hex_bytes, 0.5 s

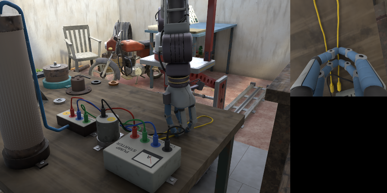R 103 378 665, 8 100 5, 53 0 -85, 0, tips 18 -5 147, 18 6 146, -18 5 146, -18 -5 146. Camera 395, 0 38 93, 100 1 0

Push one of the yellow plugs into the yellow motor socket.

85D82E8077F680B864FFF7FF8D97408006DD6C68006E16C68009246C6
